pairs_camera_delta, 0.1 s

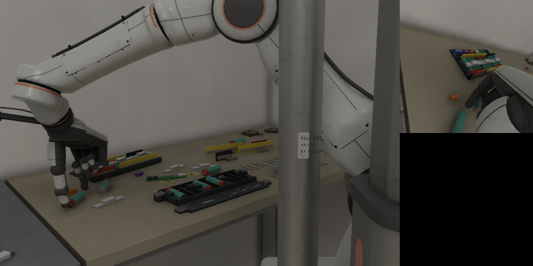R -293 134 938, 3 97 22, 16 -23 96, 51, tips 21 16 177, 21 116 178, 9 62 105, -14 57 93, -30 56 84. Base. Camera 1149, -3 -98 -21

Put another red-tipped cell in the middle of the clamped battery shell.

position x=+0 y=+6 z=+1 rotation rx=+0.0 ry=-0.1 rz=+0.0 grip=-6 thumb thumb_x=+0 thumb_y=+4 thumb_z=+0 index index_x=+0 index_y=-5 index_z=+0 middle middle_x=+0 middle_y=+0 middle_z=+0 ring ring_x=+0 ring_y=+0 ring_z=+0 little little_x=+0 little_y=+0 little_z=+0
